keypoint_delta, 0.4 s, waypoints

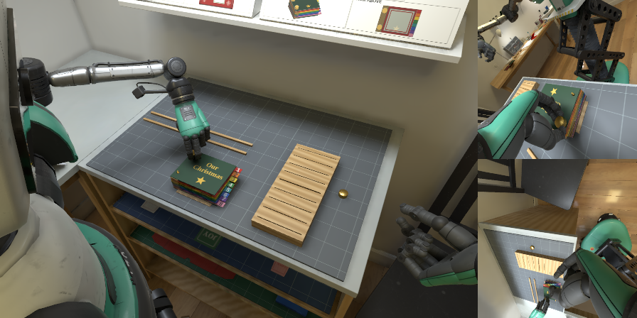R 239 430 280, -43 13 90, 9 99 -11, 6, tips 15 32 124, 15 63 126, 7 44 74, -10 40 66, -21 39 60. L -162 597 625, 1 100 0, -37 1 93, 15, tips 16 -32 123, 24 -63 125, 6 -63 124, -10 -40 59, -21 -40 54. Base. Camera 667, -4 71 70, 100 6 0

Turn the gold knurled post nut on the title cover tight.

R500500500500495499500504499t500500500i500500500m500500500r500500500l500500500 L502500499520499487474500516t500494499i499504499m500503499r500499498l500498497 B500500500
